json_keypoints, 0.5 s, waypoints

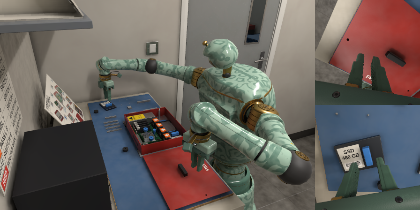R 605 -462 79, -1 1 -100, -27 96 1, 32. L 425 302 128, -1 0 -100, 34 -94 -1, 14. Base. Camera 787 850 703, -32 -83 -46, -93 36 1
{"right": {"points": [605.9, -462.8, 198.7, 612.1, -486.9, 78.5, 597.9, -437.2, 78.9]}, "left": {"points": [426.0, 301.7, 248.3, 431.2, 286.0, 128.2, 419.4, 318.2, 128.4]}, "base": [0.0, 0.0, 0.000]}

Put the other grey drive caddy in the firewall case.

{"right": {"points": [604.1, -461.1, 157.8, 610.9, -485.7, 37.7, 596.3, -436.1, 37.8]}, "left": {"points": [425.8, 301.8, 248.4, 430.9, 286.1, 128.3, 419.1, 318.3, 128.5]}, "base": [-0.1, 0.0, 0.000]}
